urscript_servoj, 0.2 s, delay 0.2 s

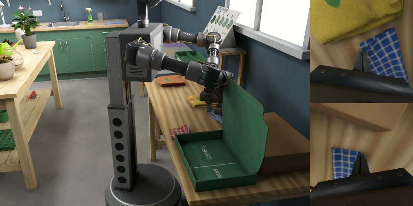R joints 78 12 -104 83 -67 -16 18, 542 -86 841, 13 5 -99, -61 -79 -12, 2. L joints 86 3 -122 97 -65 -9 81, 444 82 834, 2 10 -99, 98 -22 0, 2. Torso joints 801. Base. Camera 459 -1657 1658, -19 89 -41, 98 20 -2
servoj([1.3597, 0.2085, -1.8219, 1.4551, -1.1643, -0.2831, 0.3163]) # right
rq_move(251) # right
servoj([1.4965, 0.0448, -2.1267, 1.6913, -1.1277, -0.1514, 1.4199]) # left
rq_move(251) # left
set_torso([0.801])
set_base([0.000, 0.000, 0.0000])

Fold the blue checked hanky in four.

servoj([1.3796, 0.2094, -1.8101, 1.4678, -1.1862, -0.2706, 0.3299]) # right
rq_move(255) # right
servoj([1.5218, 0.0574, -2.1127, 1.7082, -1.1416, -0.1312, 1.4207]) # left
rq_move(254) # left
